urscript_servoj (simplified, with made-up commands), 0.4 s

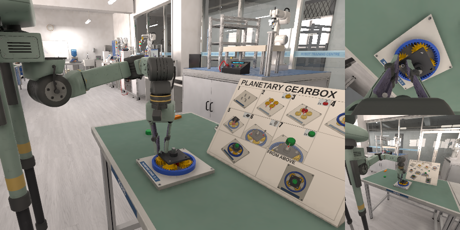R joints -19 100 83 123 78 91 20, 516 -273 64, 0 0 -100, 82 -57 0, 17. Torso joints 618. Base. Camera 233 -858 354, 47 84 -27, 87 -49 0
servoj([-0.3362, 1.7373, 1.4519, 2.1487, 1.3668, 1.5808, 0.3544])
rq_move(220)
set_torso([0.618])
set_base([0.000, 0.000, 0.0000])

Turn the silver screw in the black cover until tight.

servoj([-0.3435, 1.8129, 1.4898, 2.1611, 1.3223, 1.5036, -0.5871])
set_base([0.000, 0.000, 0.0001])
